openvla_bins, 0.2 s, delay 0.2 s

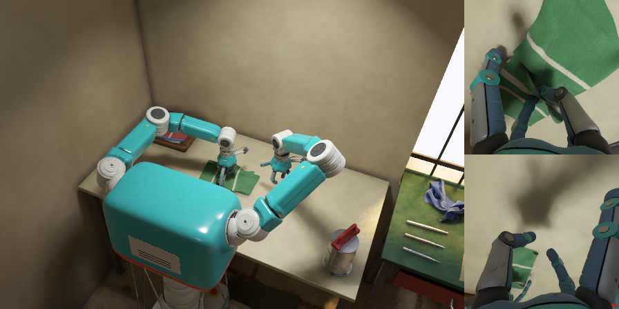R 193 100 1779, 0 71 70, -71 49 -50, 27, tips 0 -21 123, 97 0 108, 0 20 123, -96 0 109. L -21 83 1928, 0 71 70, 93 26 -26, 0, tips 0 2 122, 75 0 122, 0 -12 122, -75 0 122. Base. Camera 1460, 0 -71 -71

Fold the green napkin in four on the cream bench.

128 128 128 128 128 128 56 128 128 128 128 128 128 128 128 128 128 128 128 128 124 124 128 128 128 0 128 128 128 128 128 128 128 128 128 128 128 128 128 128 128
